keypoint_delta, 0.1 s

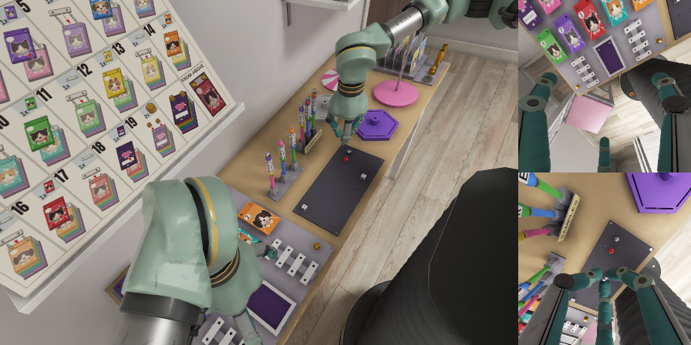R 157 578 555, 0 100 0, 81 0 -59, 9, tips 0 -13 147, 11 7 147, -11 6 147. L -90 442 110, 0 100 0, 60 0 80, 142, tips 0 82 147, 71 -41 147, -71 -41 147. Camera 699, -11 79 61, 99 14 0

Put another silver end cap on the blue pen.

R461467488506501491495500509t500505498i495495497m506496497 L500500500
